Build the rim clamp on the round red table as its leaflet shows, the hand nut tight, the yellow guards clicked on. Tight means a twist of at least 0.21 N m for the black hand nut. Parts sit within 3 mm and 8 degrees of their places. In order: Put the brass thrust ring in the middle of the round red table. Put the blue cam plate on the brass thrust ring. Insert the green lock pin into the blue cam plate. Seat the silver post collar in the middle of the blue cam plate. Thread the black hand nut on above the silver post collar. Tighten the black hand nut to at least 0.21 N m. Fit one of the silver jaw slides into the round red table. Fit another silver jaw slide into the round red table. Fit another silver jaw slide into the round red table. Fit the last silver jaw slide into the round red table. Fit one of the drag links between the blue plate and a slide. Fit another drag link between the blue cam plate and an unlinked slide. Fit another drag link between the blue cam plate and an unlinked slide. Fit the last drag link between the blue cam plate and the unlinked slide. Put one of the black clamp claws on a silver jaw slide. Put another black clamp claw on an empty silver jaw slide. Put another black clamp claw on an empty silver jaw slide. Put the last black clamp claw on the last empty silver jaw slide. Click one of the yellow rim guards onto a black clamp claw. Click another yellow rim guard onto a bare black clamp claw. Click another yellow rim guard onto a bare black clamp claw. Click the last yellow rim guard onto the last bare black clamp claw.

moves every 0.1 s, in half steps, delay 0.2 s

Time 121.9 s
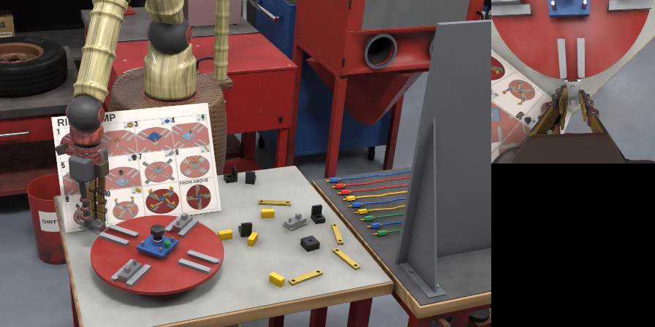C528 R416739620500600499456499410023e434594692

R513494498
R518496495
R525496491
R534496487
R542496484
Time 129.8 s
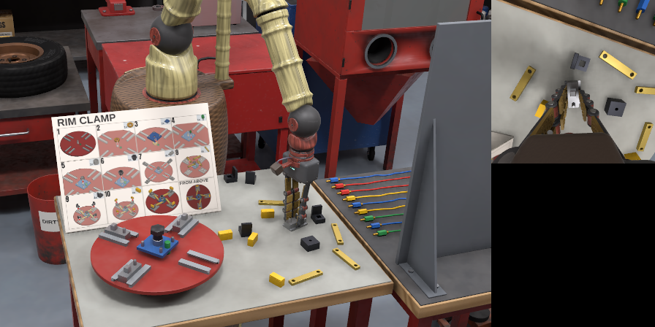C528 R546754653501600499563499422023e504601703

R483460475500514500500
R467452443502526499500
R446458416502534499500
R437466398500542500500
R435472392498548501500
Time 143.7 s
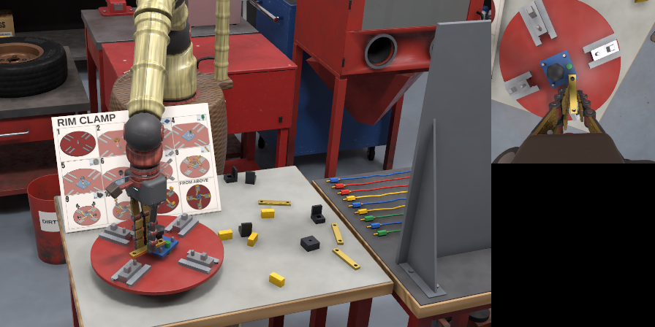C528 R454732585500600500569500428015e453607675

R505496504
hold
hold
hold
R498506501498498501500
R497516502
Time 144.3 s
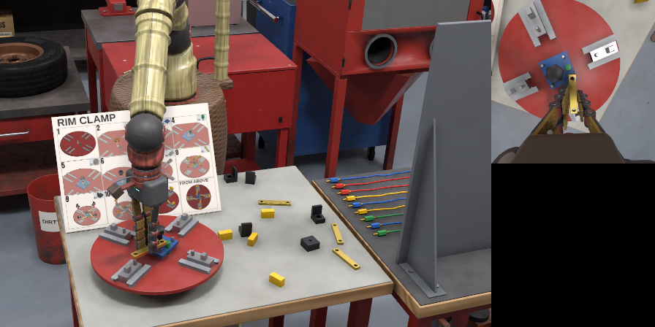C528 R455733585500600500569500428015e453608675

R498522504
R499518503497500499500
R499508503
hold
R502496503
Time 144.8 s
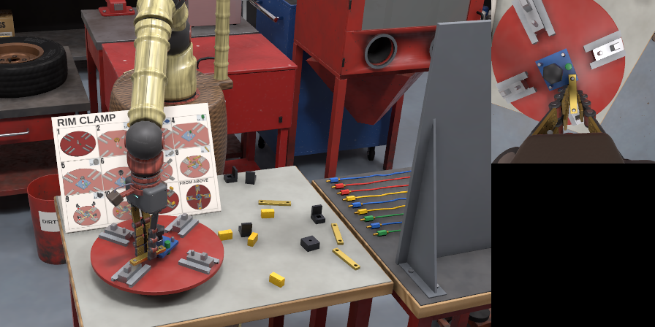C528 R454738585500600499570499428015e453610674

hold
R501496502500500500510
R501496502500500500508
hold
hold
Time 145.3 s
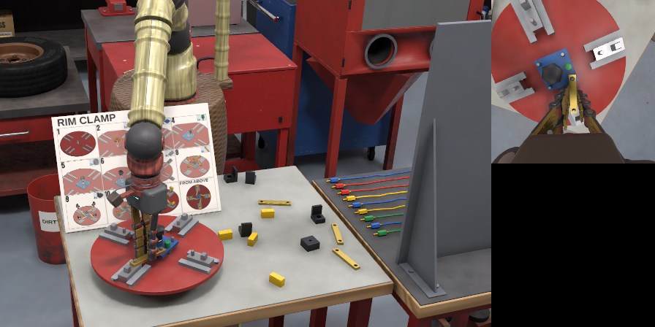C528 R454738585500600499570499428015e453610674

hold
hold
hold
hold
R501474504
R502448506500504500509
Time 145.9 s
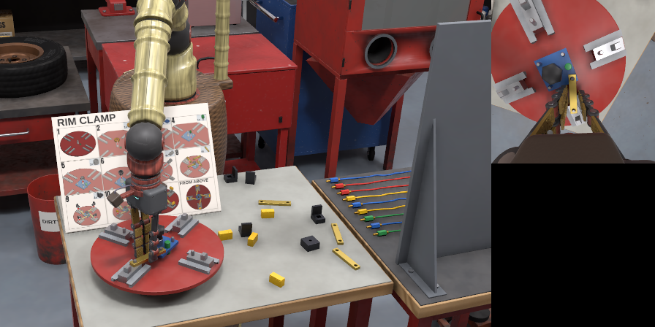C528 R454738585500600499570499428023e453610674

R507416510500508500500
R513400520500510500500
R528394534500514500500
R541404554501516502500
R557428570501518502500
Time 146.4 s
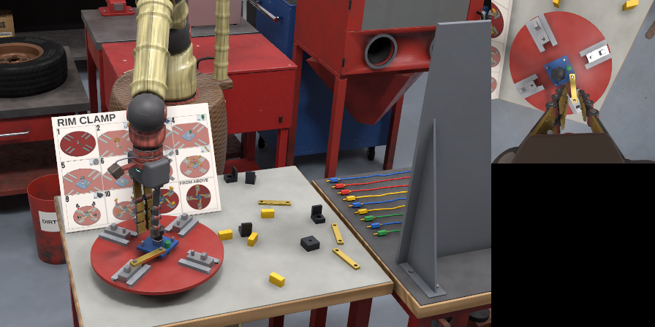C528 R456720587500600498565498424025e454601680

R570454586503518501500
R575484594503518501500
R575502594502520499500
R576520596502520499500
R575528594502520499500
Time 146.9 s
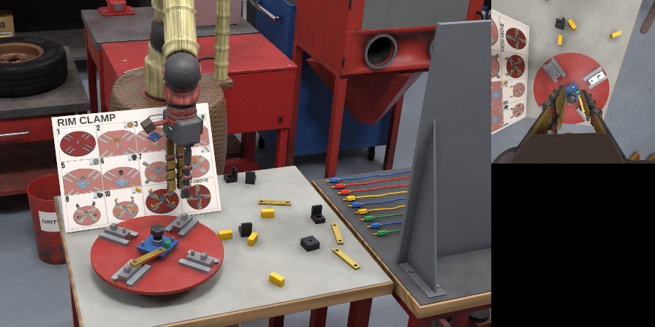C528 R474707608499600498551499414032e461584698

R571536592502520499500
R570540590502520499500
R570544590502520499500
R569544589502518499500
R568544587502518499500
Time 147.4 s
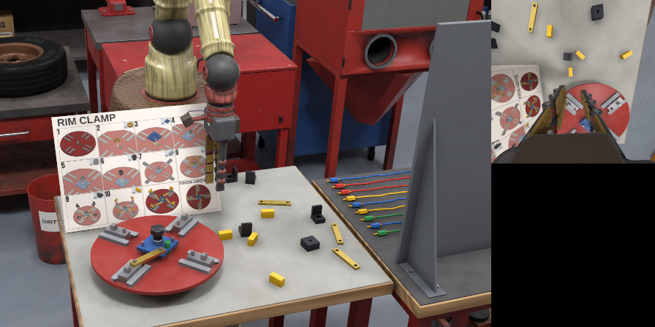C528 R494716633499600498533499406032e469579710

R568544587501520497500
R567544590501520497500
R567544590501518497500
R568546587503516498500
R567546585503516498500
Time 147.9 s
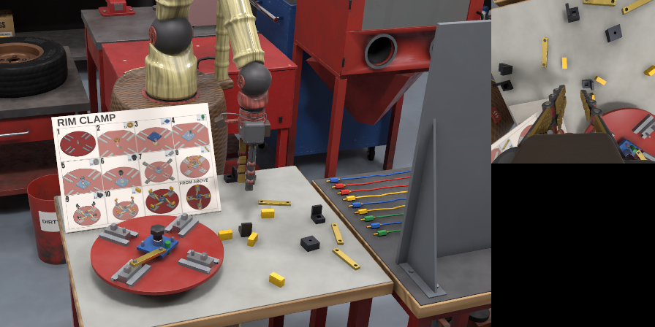C528 R514729657499600498516498401032e479580716

R562546581501516497500
R555546574501514497500
R537540552501510497500
R521532527
R507518510
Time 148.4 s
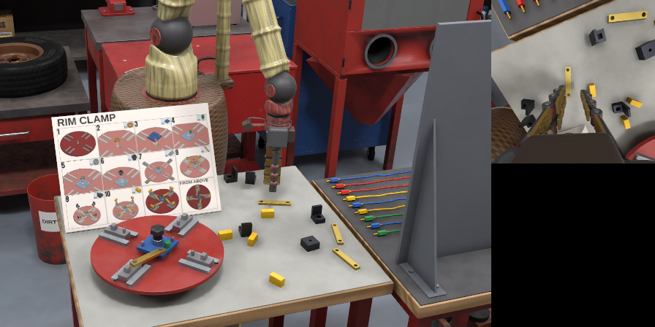C528 R531742678499600499502499400032e492584721

R501504504502500499500
R498496501
hold
R498496501
hold
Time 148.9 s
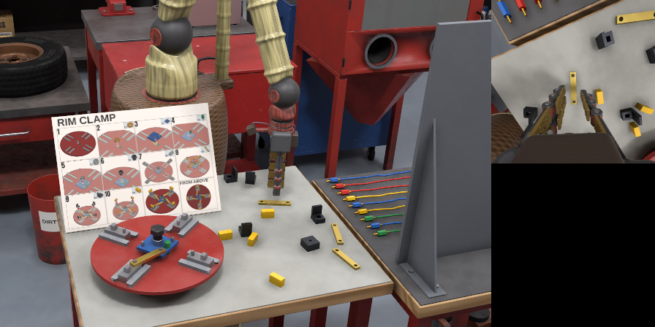C528 R533746680499600499500499400032e496587720

R497496499
R494496499
hold
hold
hold
R498518501499502498500
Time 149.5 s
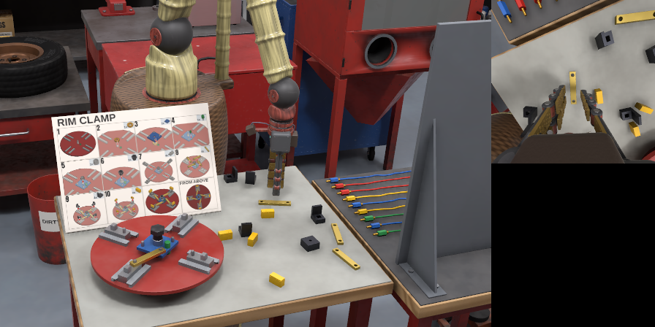C528 R533746680499600499501499400032e495587720

R498538501
R496544501499500498500
R496538501
R498520501
hold
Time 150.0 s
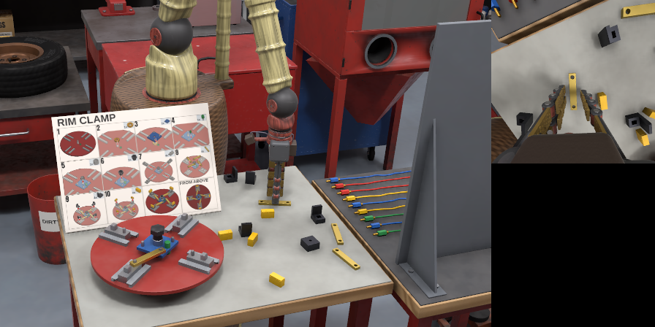C528 R533754680500600499500499400032e498591717

hold
R497496502500500500475
hold
hold
hold
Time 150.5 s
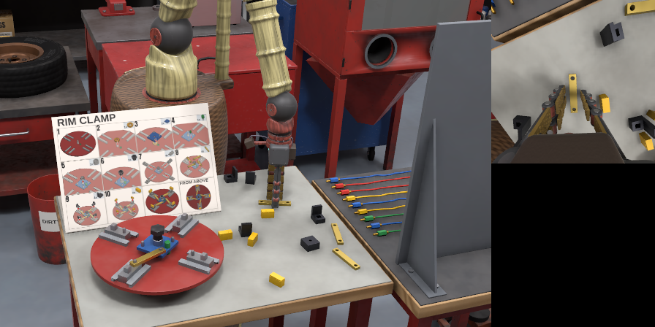C528 R533756680500600499500499400032e499593716

hold
hold
hold
hold
hold
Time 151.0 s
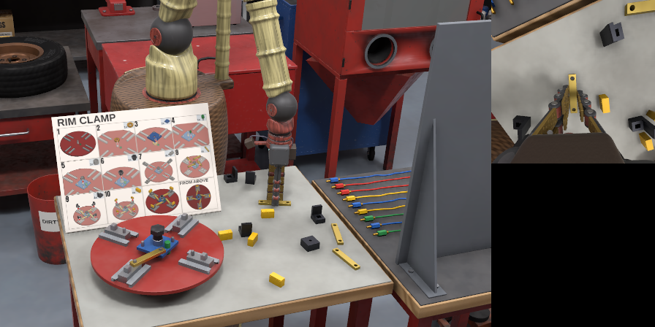C528 R533756680500600499500499400016e499593716

hold
hold
hold
R488476493499502498500
R476454482499506498500
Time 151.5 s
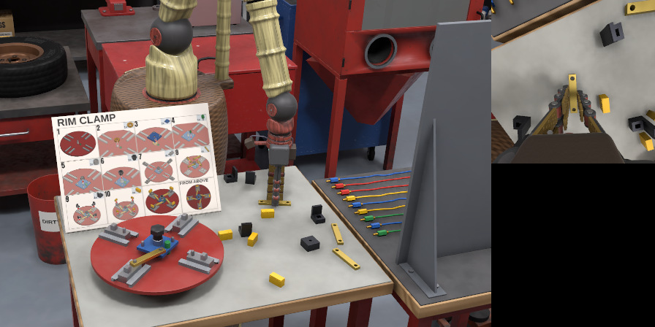C528 R533756680500600499500499400015e499593716

R452442460500512500500
R427440441501516502500
R412442426500520500500
R409446421500522500500
R408450420499522503500
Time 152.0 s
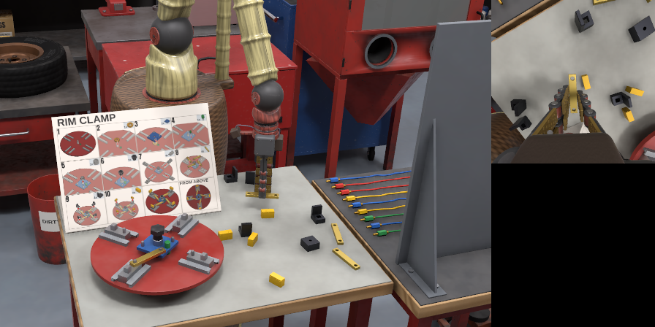C528 R521744670501600498490499401015e489586716

R406450421499524503500
R406448421499524503500
R406448421499524503500
R406448421499526503500
R405450419499526503500
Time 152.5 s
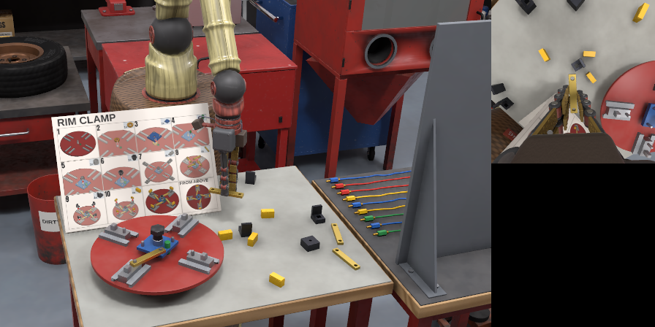C528 R496730648501600499469499405015e473581713

R404454418498524501500
R404458418498524501500
R402466419501524502500
R403474416501524502500
R403494416499524503500
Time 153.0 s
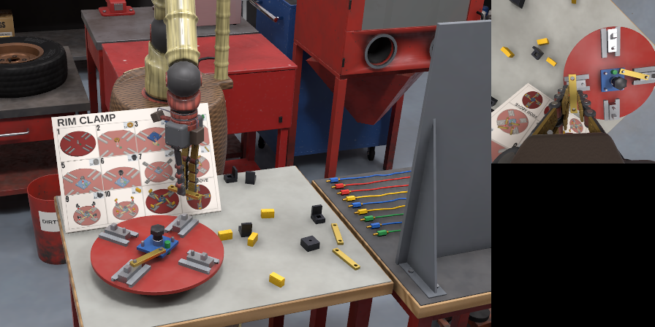C528 R470718626501600499447499415015e460580707

R408514420498522501500
R424544437498518501500
R447566456497516502500
R471568478497512502500
R490552492498508501500
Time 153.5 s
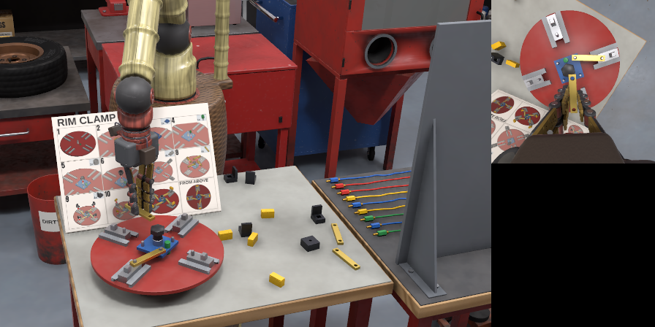C528 R446723605501600500432501427015e449590692

R501526502
R502506503
R502496503498500501500
hold
hold
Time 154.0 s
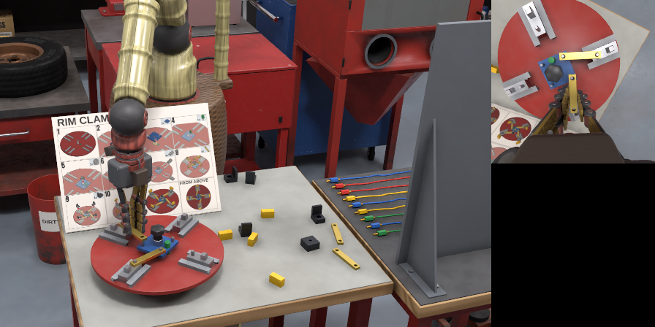C528 R443733603500600499428499431015e447597686

hold
hold
hold
R503496505
hold
hold
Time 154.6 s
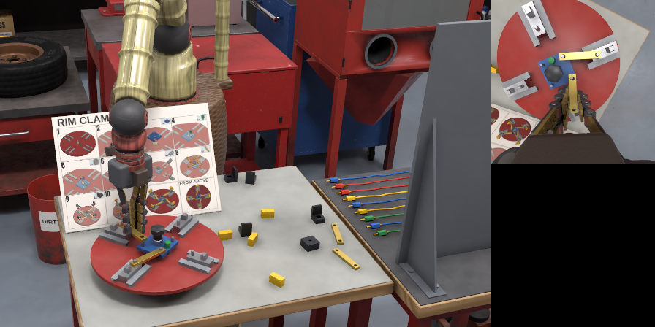C528 R443733603500600499428499431015e448597686

hold
R499506503
R499514503501502502500
R501518504
R502516503
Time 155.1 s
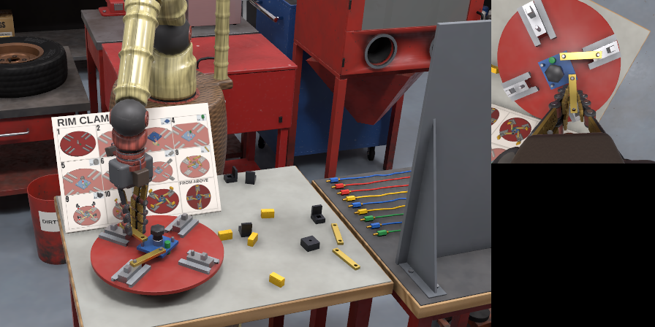C528 R444734603500600499428499431015e448597686

R501510502
hold
hold
R501498502500500500510
R501498502500500500508
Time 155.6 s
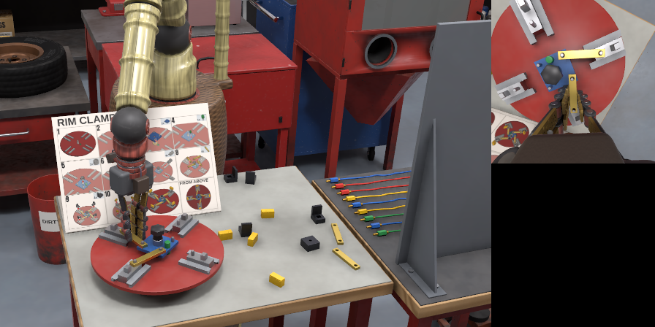C528 R443738603499600500427499431015e448600684

hold
hold
R501496504
hold
hold
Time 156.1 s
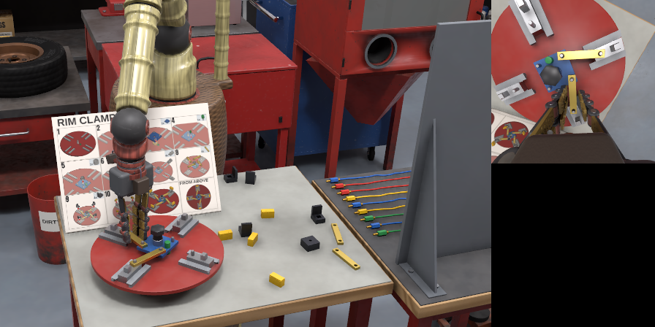C528 R444738603499600500427499431023e448600683

hold
hold
R504476507
R512456514500500500509
R535450534
R561462558500504500500
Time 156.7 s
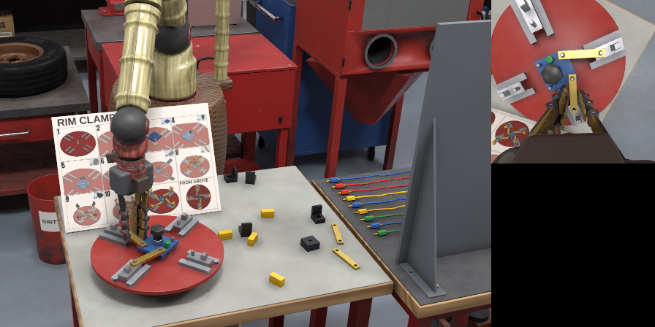C528 R444737604499600500427500431023e448599684

R586478567
R604494565500504500500
R613506550502506499500
R619510534502506499500
R622512520502504499500
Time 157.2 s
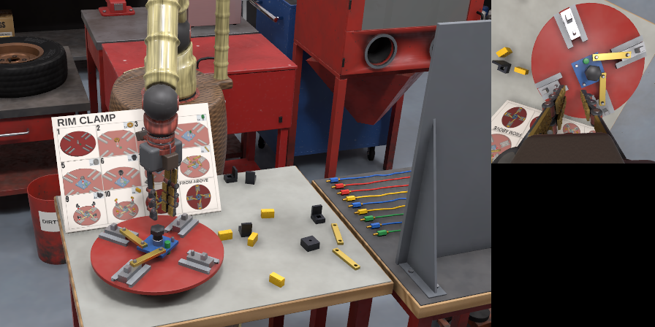C528 R462729617499600499426498433032e457588695

R623512514501504497500
R624512509501506497500
R623512504499506498500
R625512500499504498500
R624512499501504497500
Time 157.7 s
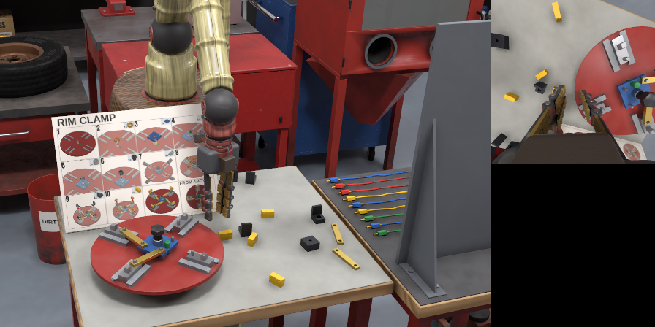C528 R496733622499600499422499437032e473591696

R622514495501506497500
R623514493501506497500
R623512490501506497500
R622512488498504497500
R623512485498504497500
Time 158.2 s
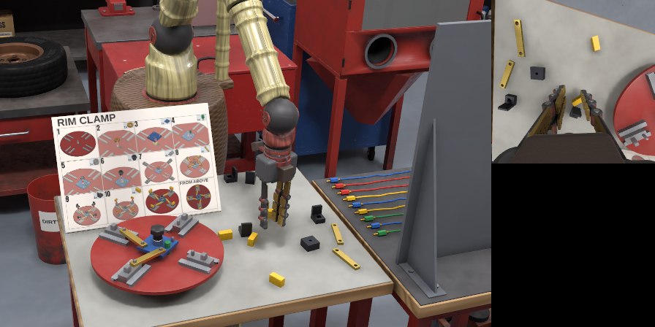C528 R530737621499600500419499441032e492600693

R620512485499504498500
R613514482499504498500
R603518481499504496500
R572522485
R539522490499502498500
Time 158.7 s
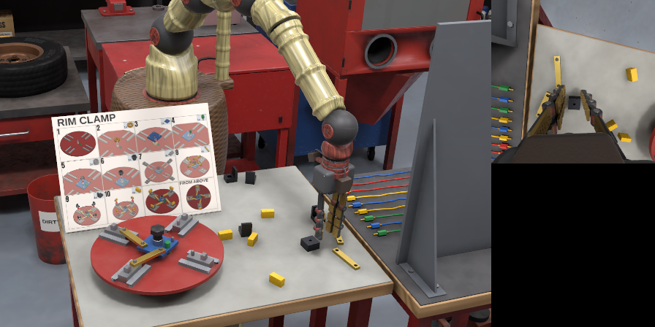C528 R564741617498600499417498445032e510616690

R515512497
hold
R496496501
hold
hold
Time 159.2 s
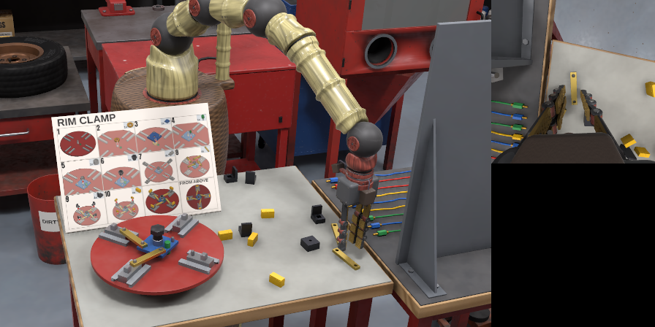C528 R575746615499600499416499446032e516626688

hold
R496498501
R494496499
hold
R496496501
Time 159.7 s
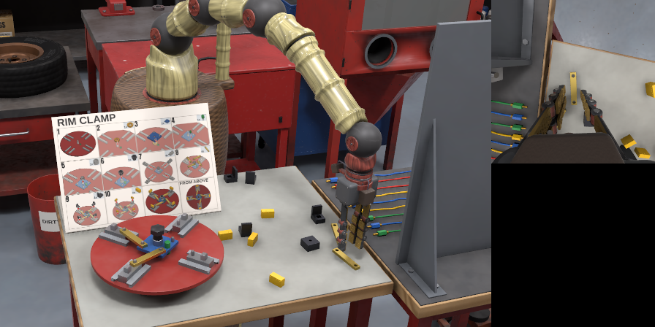C528 R575746615500600499416499446032e516626687

hold
hold
R497516502502500499500
R497536502503502501500
R497544502
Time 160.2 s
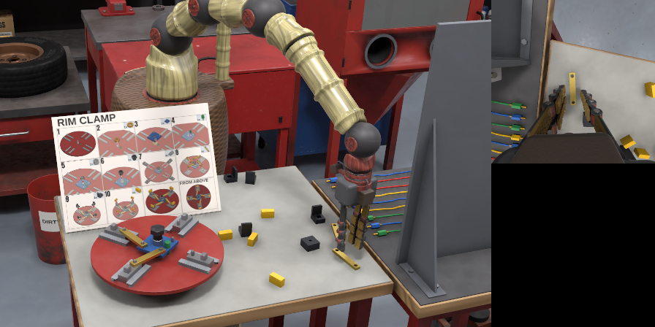C528 R575747614500600499416499446032e516626687

R498536501
R497518502
hold
R497496502499500498475
hold
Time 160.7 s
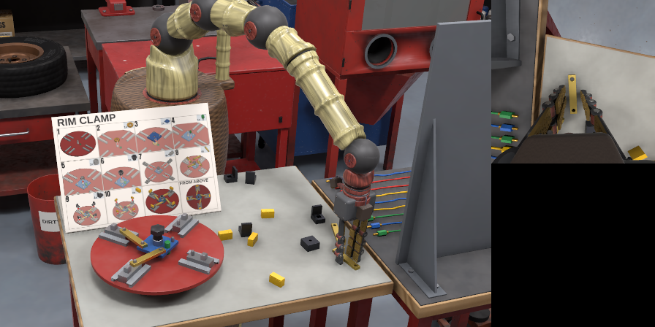C528 R575756614499600501415500447032e517633685

hold
hold
hold
hold
hold
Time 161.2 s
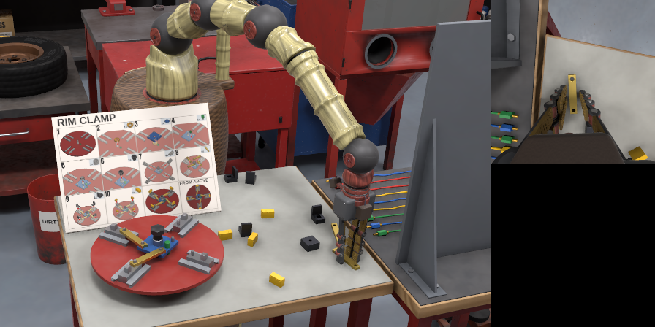C528 R575756614500600500415500447024e517633685

hold
hold
hold
hold
hold
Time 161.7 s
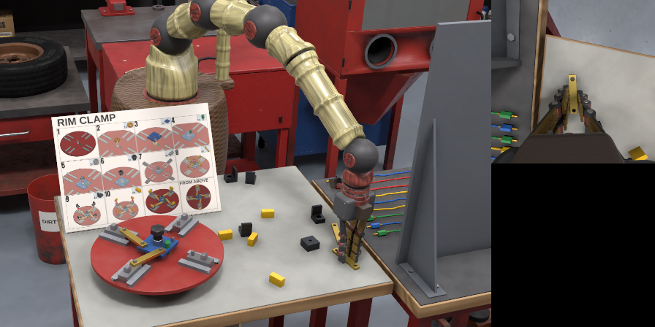C528 R575756614500600500415500447015e517633685

hold
hold
R497492502
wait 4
R488478501
R474460498500498500500
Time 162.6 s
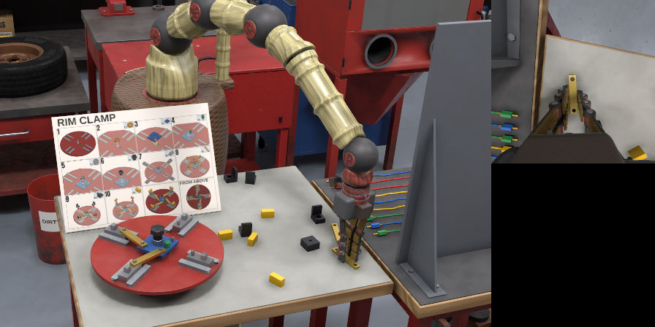C528 R575756615500600500415500447015e517633685

R444448492500496500500
R412450487500496500500
R394456482502496499500
R387460479501494502500
R385466479501492502500
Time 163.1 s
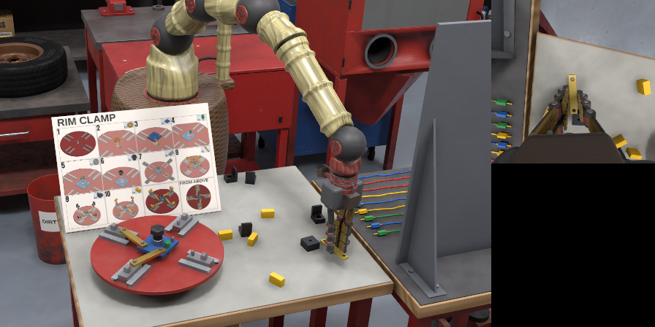C528 R563747613500600500416500445015e510622686

R387466479501492502500
R386464480501494502500
R384464481499494503500
R383464480498492501500
R385464479500492500500
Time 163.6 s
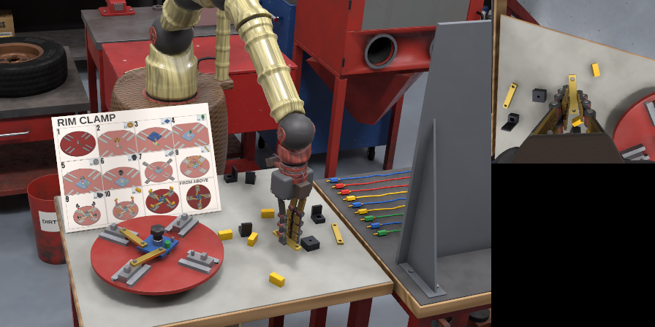C528 R533738607500600500420500440015e493609685

R385464479501494502500
R386466480499494503500
R386466480499492503500
R387466479501494502500
R393470480500494500500
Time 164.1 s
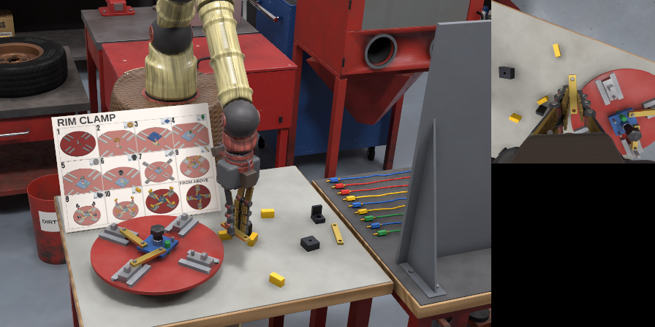C528 R501729601500600500424500435015e476600685

R404480482
R433502490499498503500
R462526494499498503500
R487538499
R498536501
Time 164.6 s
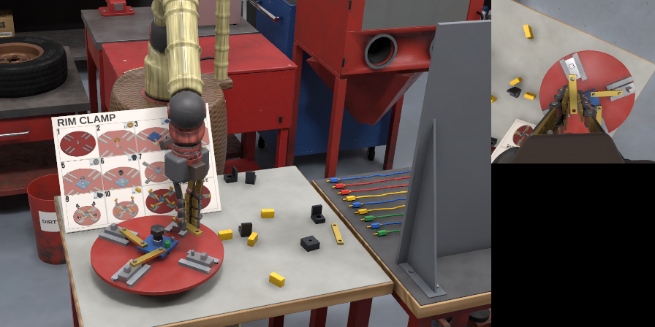C528 R475725596500600500427500431015e463598684

R501520504
R501504504
hold
hold
hold
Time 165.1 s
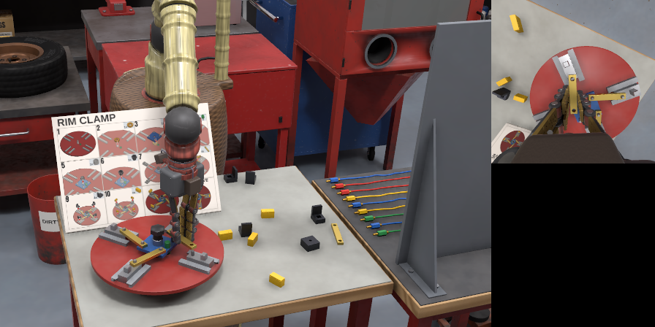C528 R473733596499600500428499431015e462602682

hold
R504496502
R504496502
hold
hold
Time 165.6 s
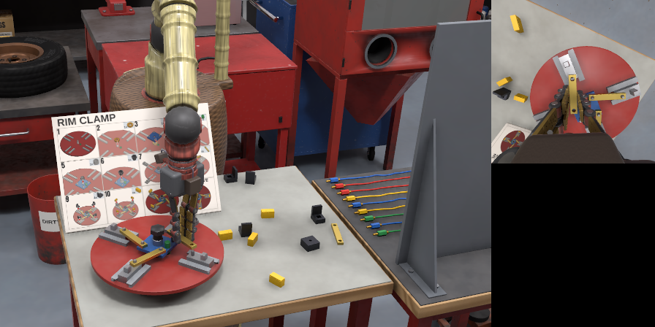C528 R473733596499600500428499431015e463602682

R501506504
R501518504500498500500
R501522504
R499516503
R499516503
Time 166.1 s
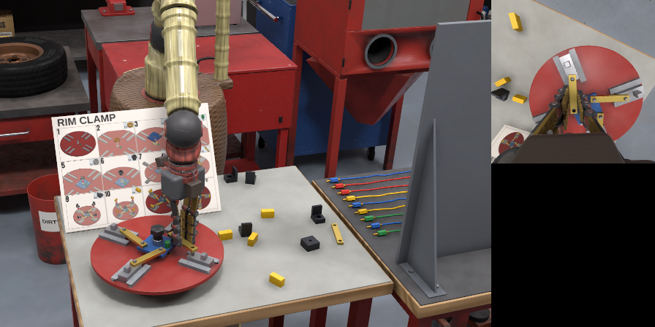C528 R473735596499600500428500430015e463603681

hold
hold
hold
R499496506500500500510
R499496506501500502508
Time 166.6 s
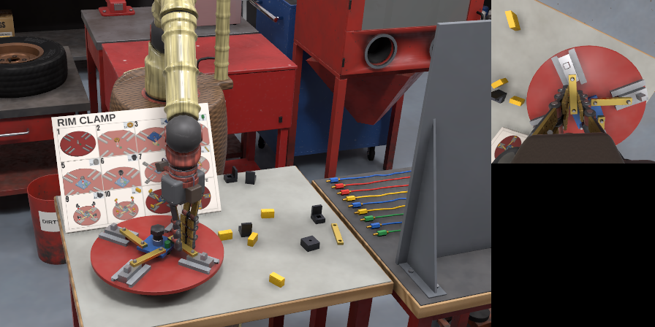C528 R474738596500600500428499430015e463604680

hold
hold
hold
hold
hold
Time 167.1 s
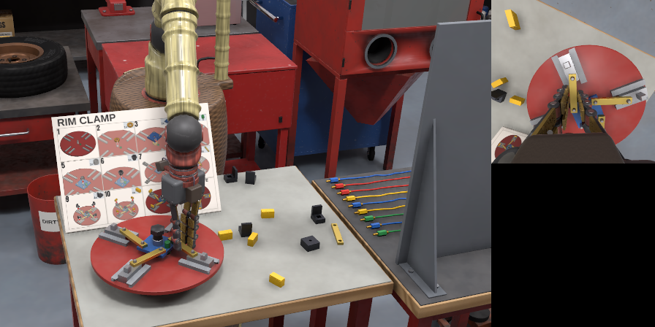C528 R473738596499600500428499430021e463604680

hold
R501498502
hold
hold
hold
hold
